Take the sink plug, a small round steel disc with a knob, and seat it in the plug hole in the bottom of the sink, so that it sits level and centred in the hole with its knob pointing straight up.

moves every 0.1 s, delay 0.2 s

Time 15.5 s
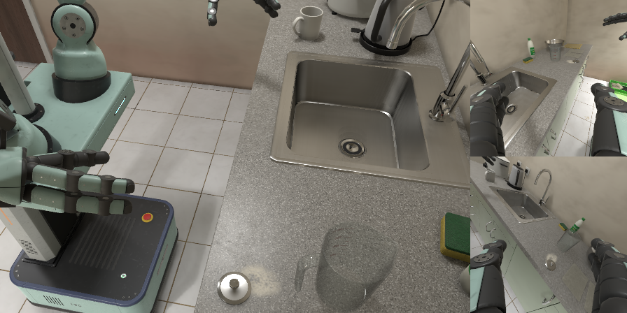C546 R451616353588538530545458421152t500408677i515590678m485590678e343542391 L508626507534535413407501464152t500592677i515409678m485409678e413549557

hold
L500500498t500496500i500504500m500504500
L499500496t500493500i500508500m500508500
L498502488501500500500t500490500i500510500m500510500
L497503477502500500500t500490500i500510500m500510500
L496504465503500501500t500491500i500510500m500510500
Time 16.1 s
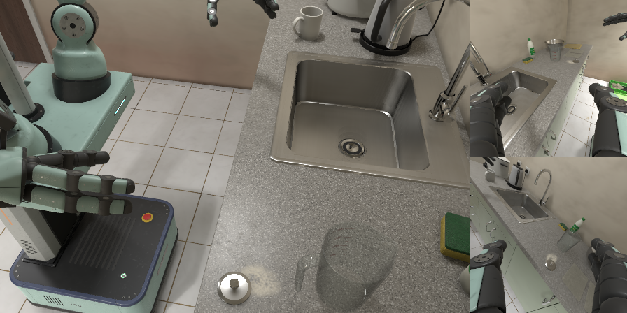C546 R451616353588538530545458421152t500408677i515590678m485590678e343542391 L507626506534536413407501464148t500586677i515416678m485416678e413549556

L495505455505499501500t500493500i500510500m500510500
L495505448506499501500t500494500i500511500m500511500
L494506446506499501500t500494500i500511500m500511500
L494507446507499501500t500493500i500511500m500511500
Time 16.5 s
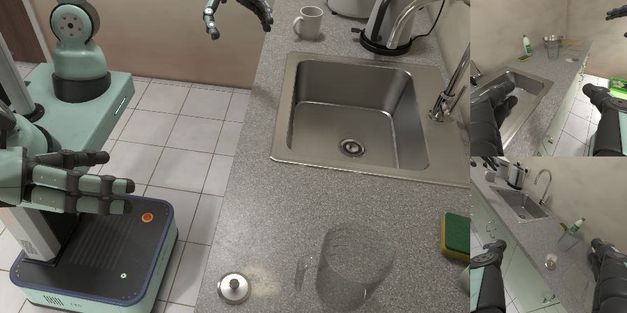C546 R451616353588538530545458421152t500408677i515590678m485590678e343542391 L506628490534541415407502463124t500575677i515428678m485428678e411548554

L494507446508499502500t500493500i500511500m500511500
L494507445508498502500t500492500i500511500m500511500
L494507445508498501500t500492500i500511500m500511500
L494507446508499501500t500491500i500512500m500512500
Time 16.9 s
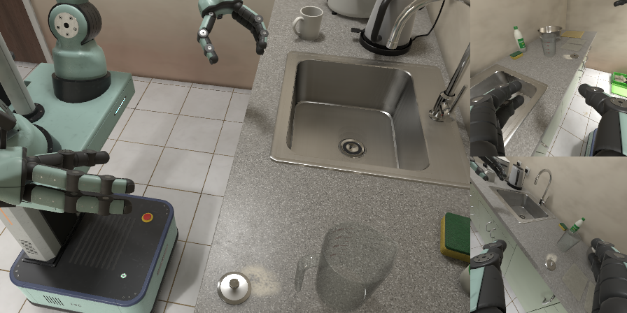C546 R451616353588538530545458421152t500408677i515590678m485590678e343542391 L503632466534550420407503463102t500567677i515442678m485442678e412547550

L495507448509499502500t500491500i500512500m500512500
L496507453508499501500t500491500i500512500m500512500
L496505461506499501500t500491500i500511500m500511500
L497504467505499501500t500491500i500511500m500512500
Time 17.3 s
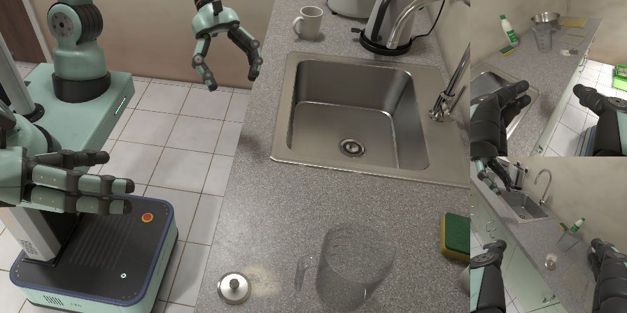C546 R451616353588538529545458421152t500408677i515590678m485590678e343542391 L501635444534560428408506462078t500556677i515456678m485456678e418546543

L497504469506499501500t500490500i500506500m500506500e508498474
L497505469506499501500t500489500i500506500m500506500e506498472
L498505469505498501500t500489500i500504500e503498468
L497505470505498501500t500489500e501498465
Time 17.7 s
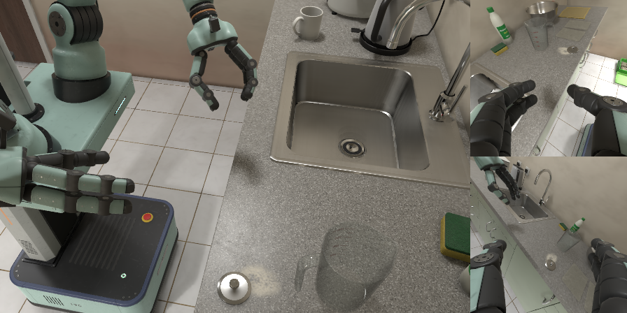C546 R451616353588538530545458421152t500408677i515590678m485590678e343542391 L500637429534567433408508461055t500545677i515467678m485467678e423546532

L497505468505499501500t500497499i500503499m500503499e500499462
L497507463506499501500t500491497i500508498m500508498e500501456
L496509458507499501500t500497500i500501500m500501500e499503451
L496510452508499501500t500495500i500502500m500502500e497506443
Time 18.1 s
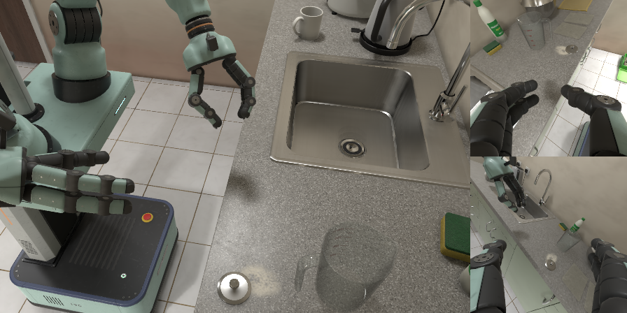C546 R451616353588538529545458421152t500408677i515590678m485590678e343542391 L498640416533572439408509461041t500535677i515471678m485471678e424545518

L496511448508498502500t500500501i500496501m500496501e493510437
L497512446508498502500e492516435
L497512446508499501500e492520437
L497513446508499501500e494525439
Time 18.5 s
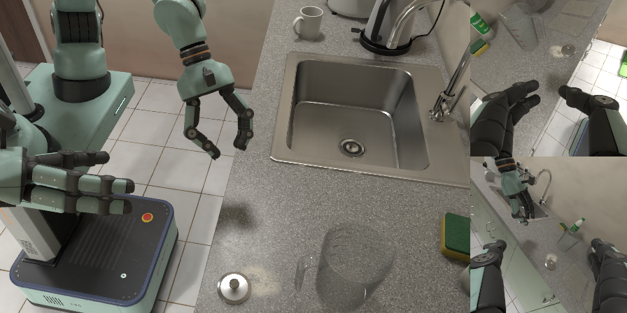C546 R451616353588538529545458421152t500408677i515590678m485590678e343542391 L497645395532580449409511460035t500530676i515472678m485472678e423548494

L497514446507499501500
L498516447506499501500
L499517450506499500500
L500518454505499500500
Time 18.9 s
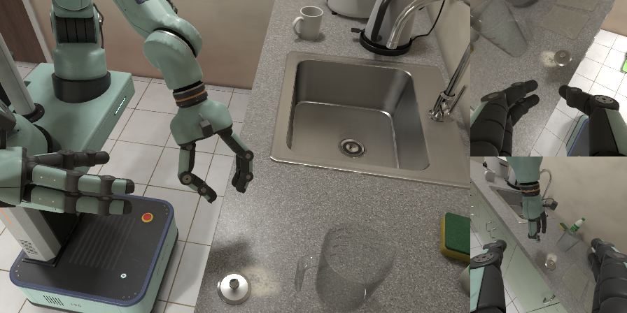C546 R451616353588538529545458421152t500408677i515590678m485590678e343542391 L496651372531586459409514461037t500530676i515471678m485471678e421559468

L500518458503499500500
L502518461502500500500
L504521465501500500500
L505522470
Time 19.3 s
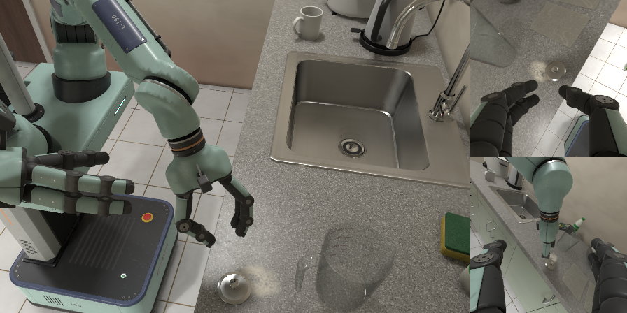C546 R451616353588538529545458421152t500408677i515590678m485590678e343542391 L495659353531589466410516461037t500531676i515471678m485471678e422576448

L505520479
L504514487
L504508494
L502504497
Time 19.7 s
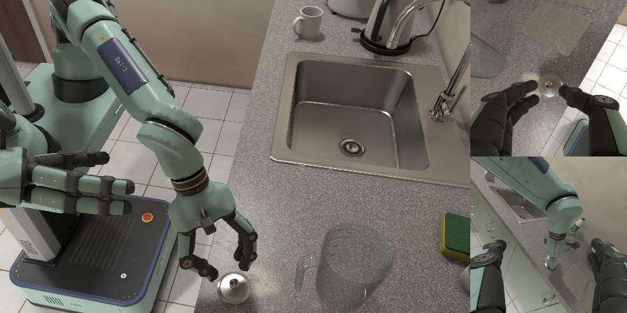C546 R451616353588538530545458421152t500408677i515590678m485590678e343542391 L497668341530589467410516461037t500531676i515471678m485471678e426593438

hold
hold
L501501499i500501500m500501500
L502504498t500496500i500504500m500504500
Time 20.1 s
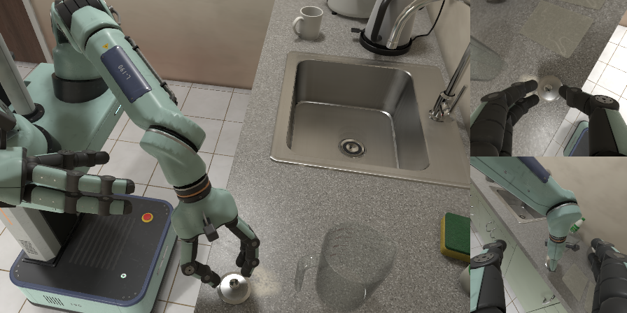C546 R451616353588538530545458421152t500408677i515590678m485590678e343542391 L498669340531589467410516461037t500531676i515471678m485471678e427596436

L504510496t500494499i500505499m500505499
L505513494t500499500i500501500m500501500
L505514494t500499500i500501500m500501500
L505512496t500492498i500506499m500506499
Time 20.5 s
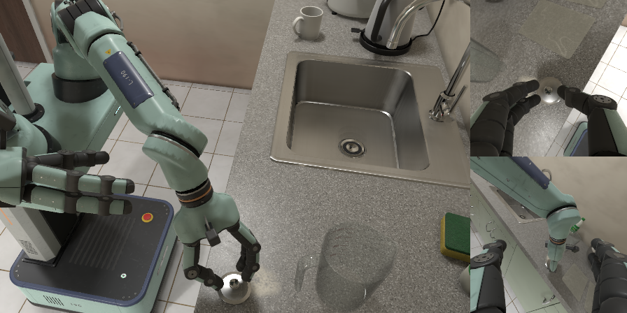C546 R451616353588538530545458421152t500408677i515590678m485590678e343542391 L499672339531589467410516461030t500527676i515474678m485474678e428599436

L503508497t500499500i500501500m500501500
L502504498t500497499i500503499m500503499
Lt500504502i500498501m500498501
hold
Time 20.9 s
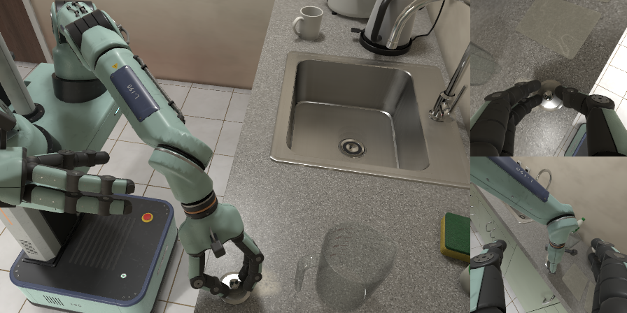C546 R451616353588538530545458421152t500408677i515590678m485590678e343542391 L500676337531589467410516461024t500523675i515477677m485477677e430605434

Lt500504502
hold
Lt500504501
hold
Lt500499501i500502500m500502500
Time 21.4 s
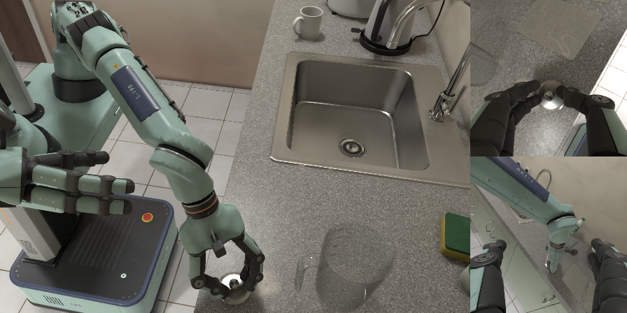C546 R451616353588538530545458421152t500408677i515590678m485590678e343542391 L501676337531589466410516461027t500525677i515475678m485475678e430605434

L499500500t500495500i500506500m500506500
L499498500t500491500i500509500m500509500
Lt500494500i500506500m500506500
Lt500494500i500506500m500506500
Lt500498499i500501499m500503499
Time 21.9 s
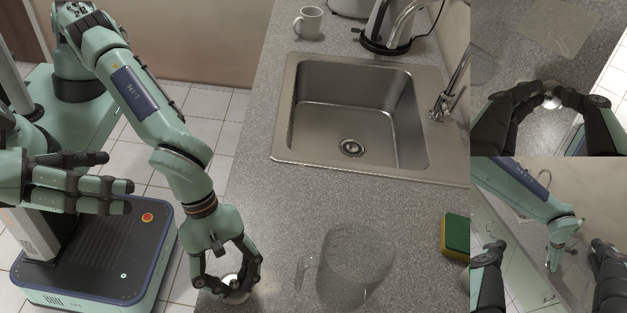C546 R451616353588538530545458421152t500408677i515590678m485590678e343542391 L500676337531589466410516461015t500519677i515482678m485481679e430605434

Lt500494497i500503498m500505497
Lt500491495i500505497m500508496
Lt500491496i500505498m500509497
L500499500i500504499
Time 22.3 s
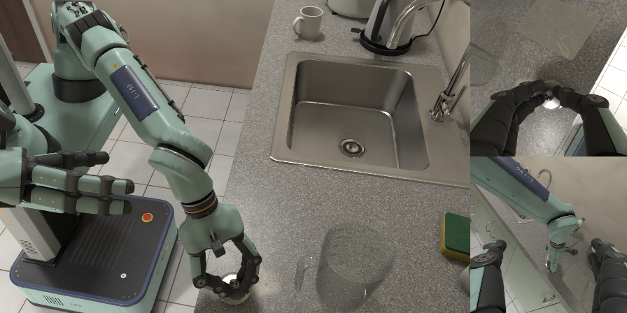C546 R451616353588538530545458421152t500408677i515590678m485590678e343542391 L501676337531589466410516461011t500517676i515485677m485482678e430605434

L500497500m500510497
L501494501
L503487504m500511496
L506479510
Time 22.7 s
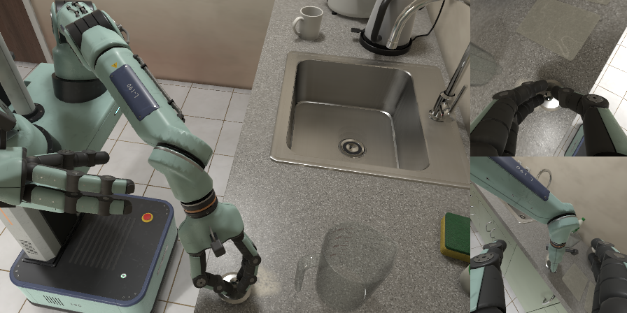C546 R451616353588538530545458421152t500408677i515590678m485590678e343542391 L501675337531589466410516461007t500516675i515490676m485481679e430605434

L514476521500499500500
L521477532
L525482540501497500500
L527487544501496500500
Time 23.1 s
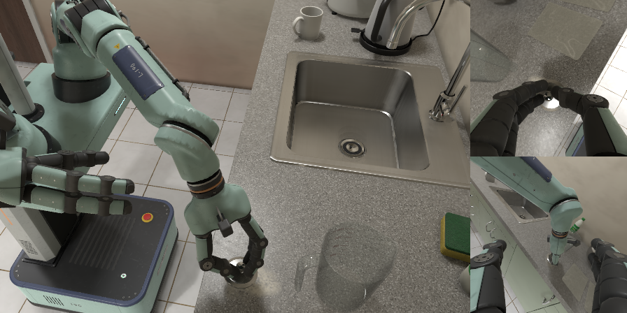C546 R451616353588538530545458421152t500408677i515590678m485590678e343542391 L505667343531589467410517460007t500516675i515490675m485481679e431599437

L527492546501495500500
L528494546501495500500
L528495547501495500500
L528496547501494500500
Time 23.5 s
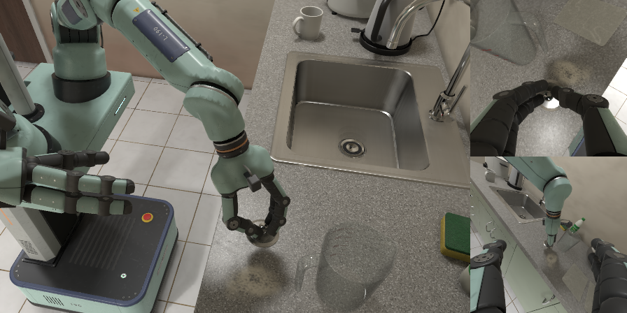C546 R451616353588538530545458421152t500408677i515590678m485590678e343542391 L516662362533589469412517455007t500516675i515490675m485481678e434586447

L527497547501494500500
L527498546501493500500
L528498546501493500500
L527499547501493500500
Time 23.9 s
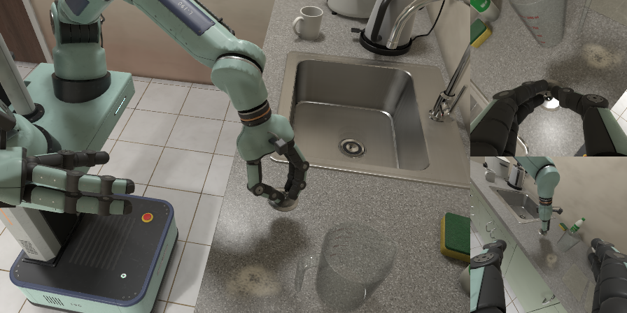C546 R451616353588538530545458421152t500408677i515590678m485590678e343542391 L528660382536589472416517448007t500516675i515490675m485481679e438578457

L527501547501493499500
L528501546501493499500
L528502546501493500500t500494498m500512496
L528503546501493500500
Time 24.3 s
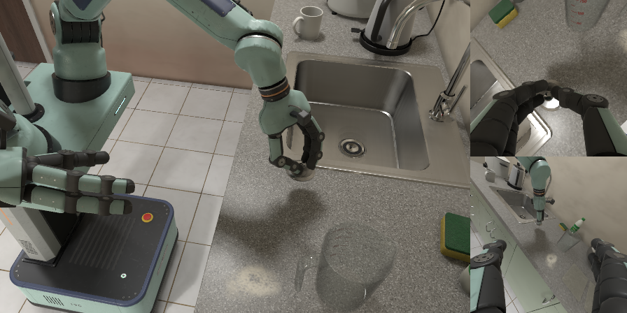C546 R451616353588538530545458421152t500408677i515590678m485590678e343542391 L540660402539589477422519440007t500516675i515490675m485481679e442574465

L529504546501492499500
L529504545501492499500
L528506544501493500500
L529508545501493500500
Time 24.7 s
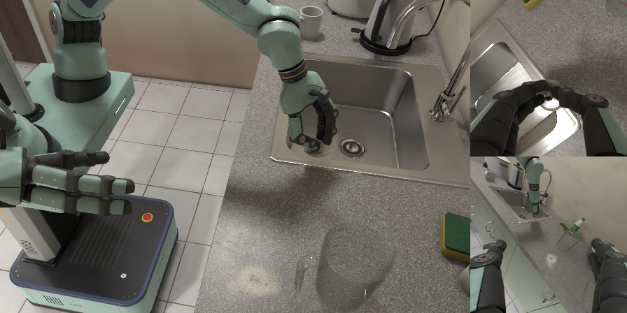C546 R451616353588538530545458421152t500408677i515590678m485590678e343542391 L553662422542589483430520432007t500516676i515490675m485482678e447573472

L530510545501493499500
L530511544501493499500
L531513542500494499500
L531517541500494499500
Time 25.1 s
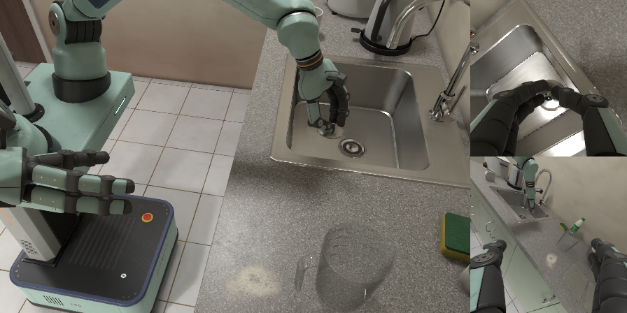C546 R451616353588538530545458421152t500408677i515590678m485590678e343542391 L564665439543589488436520426007t500516676i515490675m485482678e455577478

L531521539501494499500
L531524536501494499500
L531528533500495500500
L530532531500495499500
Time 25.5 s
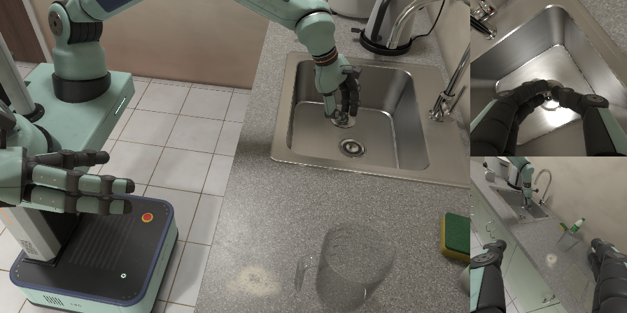C546 R451616353588538530545458421152t500408677i515590678m485590678e343542391 L579673459545589493444522420007t500516676i515490675m485482678e464584484

L528538527500496499500
L525541522500497499500
L522544517500498499500
L517544512
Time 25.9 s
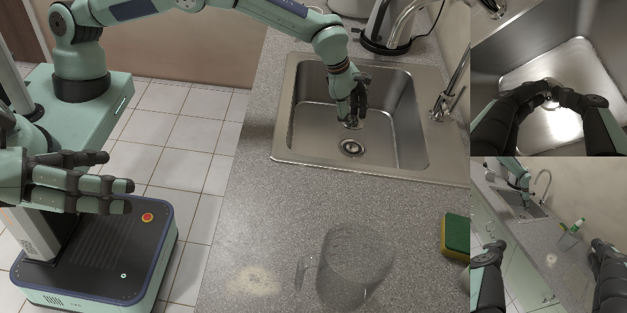C546 R451616353588538530545458421152t500408677i515590678m485590678e343542391 L591688471545589496450522416007t500516676i515490675m485482678e475600489

L512540507
L508534504
L505526501
L503518500
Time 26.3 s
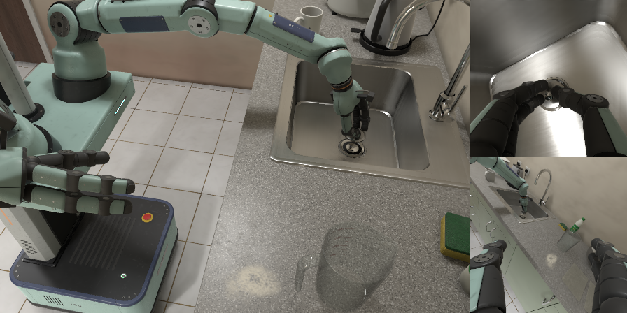C546 R451616353588538530545458421152t500408677i515590678m485590678e343542391 L598706476545589497451522416007t500516676i515490675m485482678e482618492

L501509499
L500504500
hold
hold
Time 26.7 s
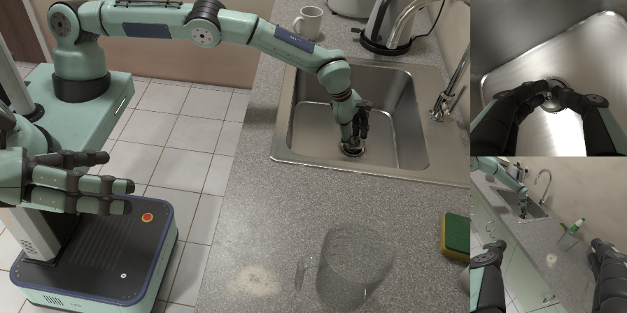C546 R451616353588538530545458421152t500408677i515590678m485590678e343542391 L599713476546589497451522416007t500516676i515490675m485482678e483626493

L500501500
L499503500
L499507500
L499509500
L499510500
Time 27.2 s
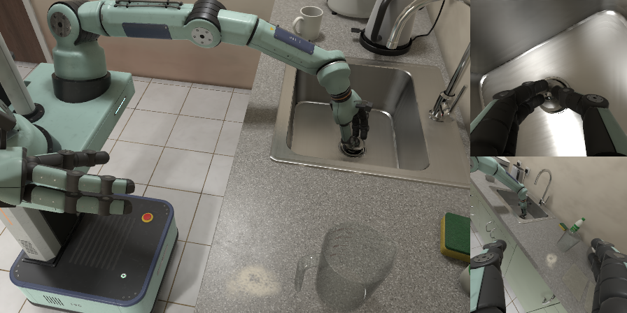C546 R451616353588538530545458421152t500408677i515590678m485590678e343542391 L599713476546589497451522416007t500516676i515490675m485482678e483626493

L499510500
L499511500t500494498m500512495
L500510500
L499512500
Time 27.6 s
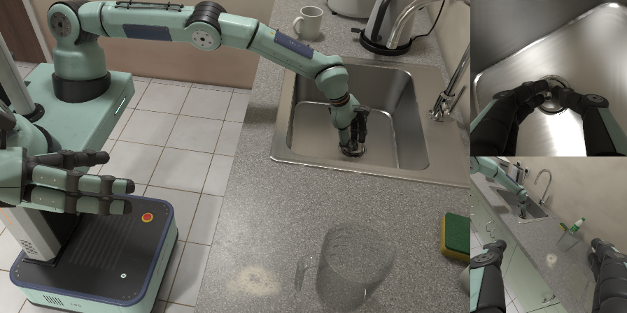C546 R451616353588538530545458421152t500408677i515590678m485590678e343542391 L599718476546589497451522416007t500516676i515490675m485482678e484628492

L499516500
L498518501
L498521501t500493498m500510497
L499523502
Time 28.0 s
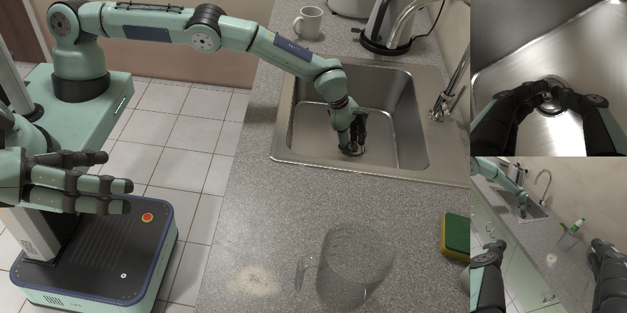C546 R450616353588538530545458421152t500408677i515590678m485590678e343542391 L599719476547588496451522416006t500515675i515490675m485481678e484630492

L499524502
hold
hold
L499517503t500497500m500510499
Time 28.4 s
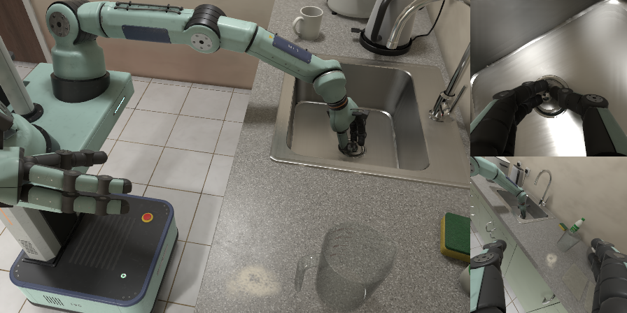C546 R450616353588537530545458421152t500408677i515590678m485590678e343542391 L599720475547588496451523416006t500513674i515490675m485479677e484630492

L499510503t500499500m500503500
L499506503t500501500m500501500
L499502503i500499500m500499500
L499499502t500501500i500498500m500499500
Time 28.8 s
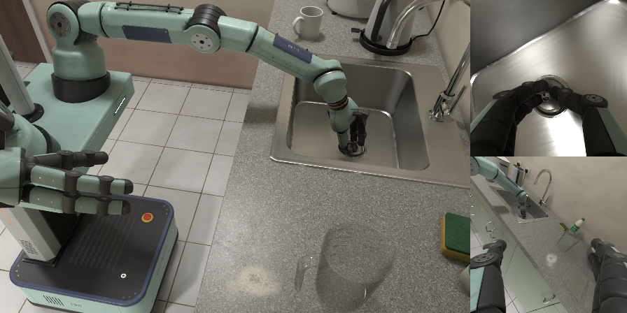C546 R450616353588538530545458421152t500408677i515590678m485590678e343542391 L599720475547588497451523416006t500513674i515490675m485478678e484630492

L499497502t500501500m500499500
L500493502t500503499i500496500m500497499
L499488501t500509500i500490501m500493499
L496476501t500516501i500484502m500490500
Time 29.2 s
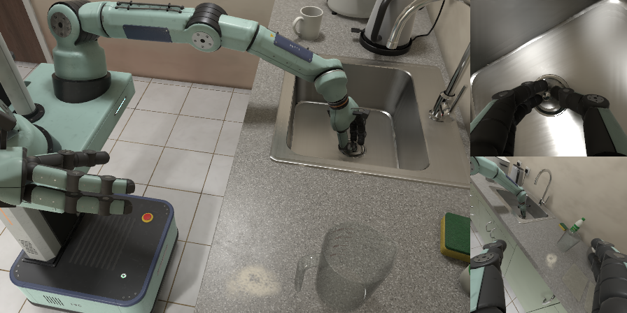C546 R451616353588538530545458421152t500408677i515590678m485590678e343542391 L598719476546589497451522416010t500515674i515489675m485477678e484629492

L491464500t500518502i500482502m500488501
L485455500t500515502i500484502m500488501
L479454501t500511501i500486501m500488500
L474455502t500510501i500487500m500488500
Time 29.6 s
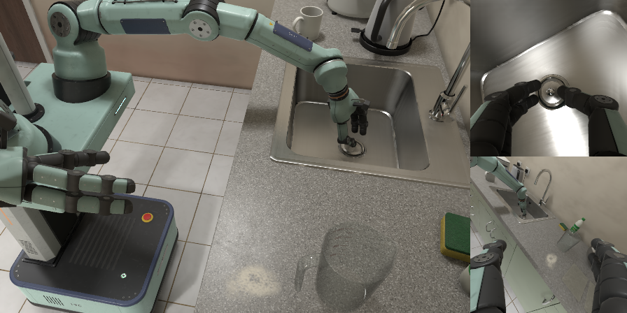C546 R451616353588538530545458421152t500408677i515590678m485590678e343542391 L597712477546589497451522416031t500527675i515477677m485470677e482618492

L471457502t500509500i500489500m500490500
L468459502m500494500
L466460502m500498500
L463463503m500501500
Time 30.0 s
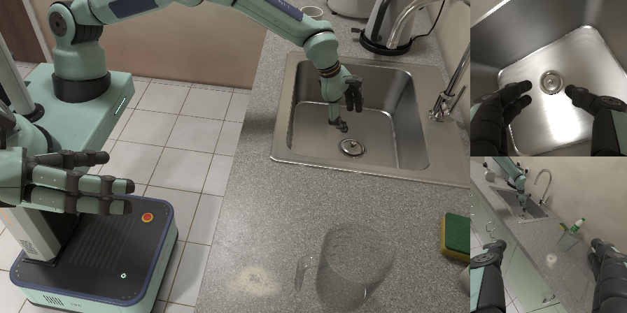C546 R451616353588538530545458421152t500408677i515590678m485590678e343542391 L586690477547588496451522416065t500544677i515458678m485454678e473594491

L462465503m500502500
L465470503m500503500
L470476502m500502500
L480486501
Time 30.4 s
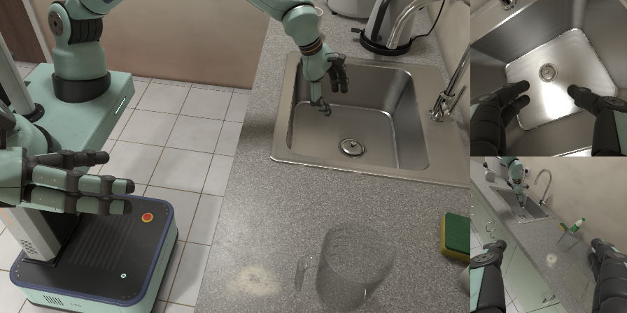C546 R451616353588538530545458421152t500408677i515590678m485590678e343542391 L571674478547588496451522416070t500547676i515455678m485452678e459574493

L489493500
hold
L499500501
hold
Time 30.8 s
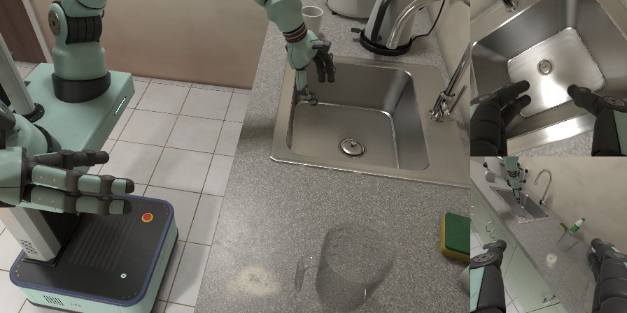C546 R451616353588538530545458421152t500408677i515590678m485590678e343542391 L561667478546589496451522416069t500547676i515455678m485454678e451565494

hold
hold
hold
hold
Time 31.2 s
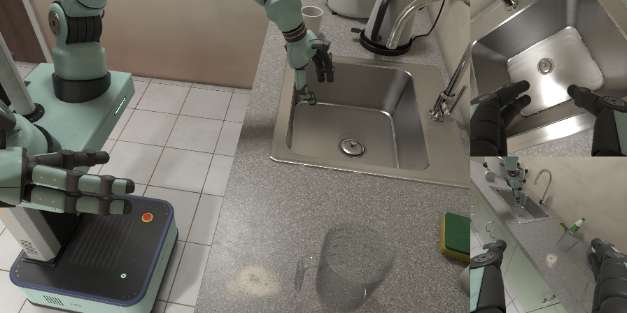C546 R451616353588538530545458421152t500408677i515590678m485590678e343542391 L561667479546589497451522416069t500547676i515455678m485454678e451565494

hold
hold
hold
hold
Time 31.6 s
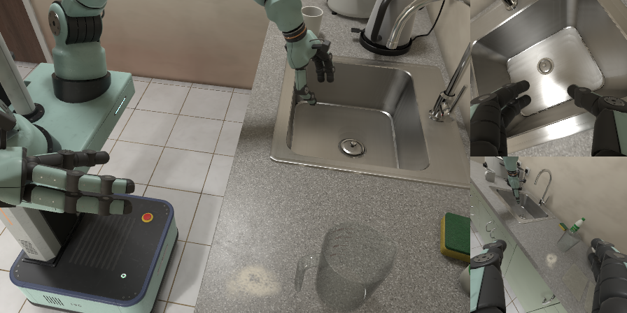C546 R451616353588538530545458421152t500408677i515590678m485590678e343542391 L561667479546589497451522416069t500547676i515455678m485454678e451565494

done
